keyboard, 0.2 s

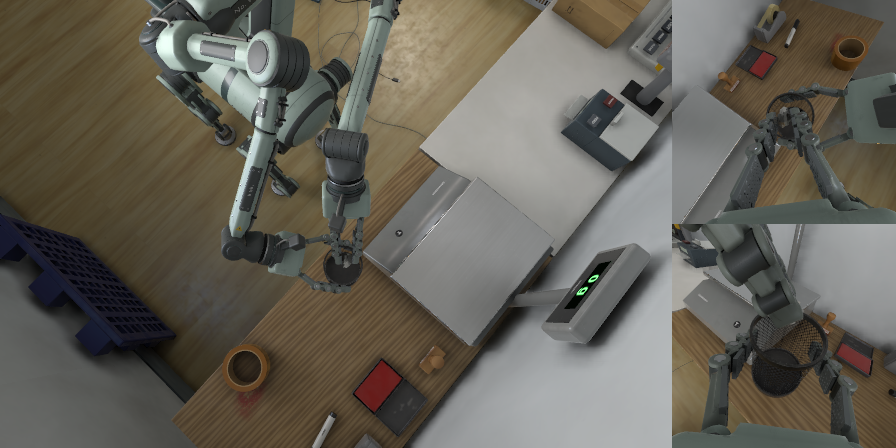R 21 927 104, 89 42 -16, -17 1 -98, 76. L 21 852 124, 3 79 -61, -100 1 -3, 20. Camera 1082, 0 98 21, 100 0 0

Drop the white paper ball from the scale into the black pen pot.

R> x36 L> a5 f19 s4 x20
